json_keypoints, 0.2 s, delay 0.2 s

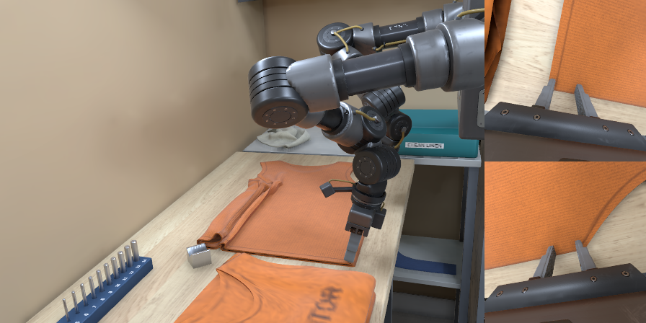R 335 -113 922, 24 0 -97, 0 -100 0, 39. L 334 210 923, 25 0 -97, 0 -100 0, 39. Base. Camera 160 1175 1470, 37 -87 -32, -93 -37 -8
{"right": {"points": [305.3, -113.0, 1038.7, 334.7, -83.8, 922.2, 334.6, -142.8, 922.4]}, "left": {"points": [303.9, 210.8, 1039.3, 333.6, 180.9, 923.1, 333.5, 239.6, 922.9]}, "base": [0.0, 0.0, 0.000]}

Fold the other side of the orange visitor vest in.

{"right": {"points": [304.0, -113.4, 1032.3, 333.4, -84.1, 915.9, 333.3, -143.1, 916.0]}, "left": {"points": [302.4, 210.9, 1032.5, 332.2, 181.0, 916.4, 332.1, 239.6, 916.1]}}
